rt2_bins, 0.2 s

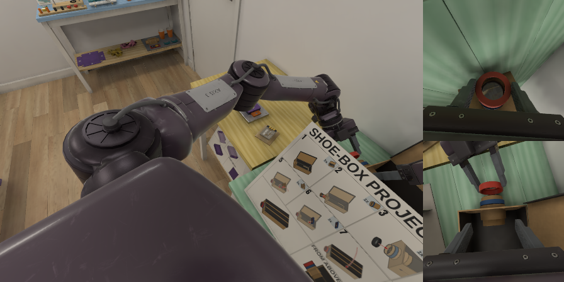R 641 -52 880, 12 35 -93, 94 -33 0, 76. L 674 49 802, 6 -78 -63, 85 -29 44, 62. Base. Head 54 54. Camera 100 59 1346, 34 48 -81, 81 -59 0

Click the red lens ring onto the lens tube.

0 131 137 106 128 128 128 78 128 128 128 128 128 128 133 128 128 128 128 128
